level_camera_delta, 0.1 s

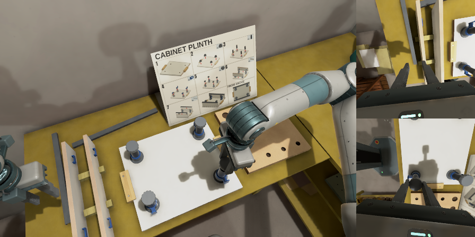R 148 672 257, 0 100 0, -21 0 98, 44. L -394 649 150, 0 100 0, 93 0 38, 44. Base. Camera 817, -1 84 54, 100 1 0

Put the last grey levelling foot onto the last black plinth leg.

R500502500500500500490 L500500500 B500500500
